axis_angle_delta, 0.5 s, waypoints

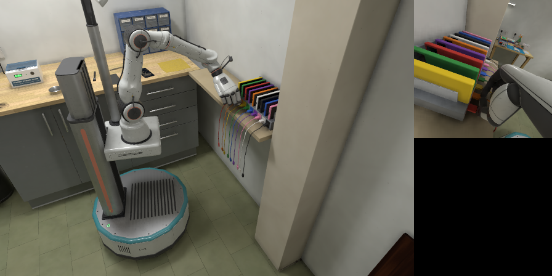R 635 29 919, 33 3 -94, 22 -98 4, 0, tips 23 56 155, 26 75 157, 9 62 98, -14 58 87, -31 57 79. Base. Camera 241 -1273 1728, 13 78 -61, 98 -18 -1

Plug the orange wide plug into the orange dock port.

position: -0.2 0.0 0.3; rotation: -0.47 0.04 0.88 0.2; gripper: 0.9; thumb: 0.1 -1.0 0.1; index: -0.2 1.3 -0.1; middle: -0.1 0.0 0.6; ring: 0.0 -0.1 0.7; little: 0.1 -0.2 0.5
base: 0.0 0.0 0.0
